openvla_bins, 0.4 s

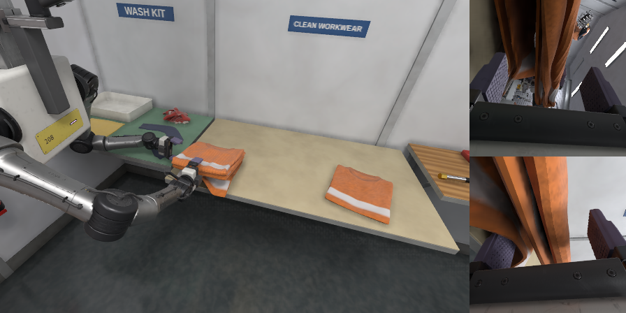R -167 60 1033, 31 -42 85, 9 -88 -47, 94. L -298 -31 1201, 93 31 -18, 19 -85 -49, 94. Base. Camera 1555, 5 -82 -57

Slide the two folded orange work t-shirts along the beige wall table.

128 126 128 128 128 128 255 130 129 128 128 128 128 255 128 128 128
